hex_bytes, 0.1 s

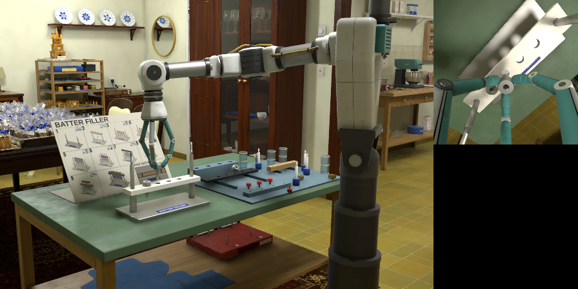R -190 357 1512, 4 100 -4, 81 -5 -58, 21, tips 0 -16 199, 15 8 199, -15 9 199. Base. Camera 507, 0 19 98, 100 0 0

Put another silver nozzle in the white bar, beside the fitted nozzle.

80B8078138127EC7FEF6B800800800800800800800800800800800800
